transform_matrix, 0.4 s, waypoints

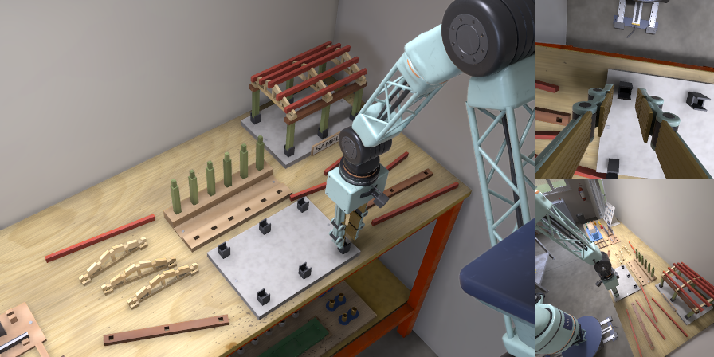R 584 -39 66, 1 0 -100, -1 100 0, 36. Base. Camera -61 730 1379, 52 -41 -75, -60 -80 3
matrix: -1.000 -0.009 0.008 0.584 -0.009 1.000 -0.001 -0.039 -0.008 -0.001 -1.000 0.066; gripper: 0.036
base: 0.000 0.000 0.000

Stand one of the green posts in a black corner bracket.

matrix: -0.969 -0.247 0.001 0.637 -0.247 0.969 0.000 -0.037 -0.001 -0.001 -1.000 0.123; gripper: 0.032
